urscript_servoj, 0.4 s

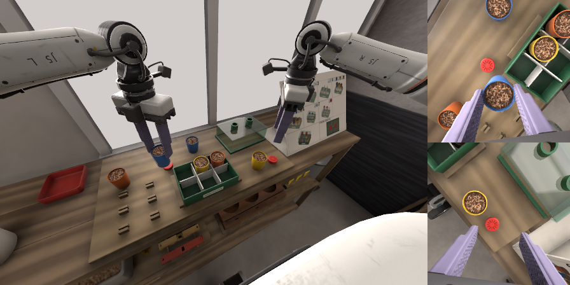R joints 112 71 -95 103 -80 103 -15, 418 -388 950, 0 0 -100, 74 -67 0, 70. L joints 108 7 -95 73 -72 93 23, 485 -4 951, 0 1 -100, -67 -74 0, 50. Torso joints 268. Base. Camera 147 -33 1245, 69 -29 -66, -39 -92 0
servoj([1.9501, 1.2380, -1.6594, 1.7929, -1.3911, 1.8055, -0.2623]) # right
rq_move(115) # right
servoj([1.8932, 0.1229, -1.6605, 1.2764, -1.2533, 1.6224, 0.4056]) # left
rq_move(155) # left
set_torso([0.268])
set_base([0.000, 0.000, 0.0000])

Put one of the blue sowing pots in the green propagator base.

servoj([1.8719, 0.0042, -1.6585, 1.2855, -1.2572, 1.5757, 0.5280]) # left
rq_move(175) # left
set_base([0.000, 0.000, 0.0001])
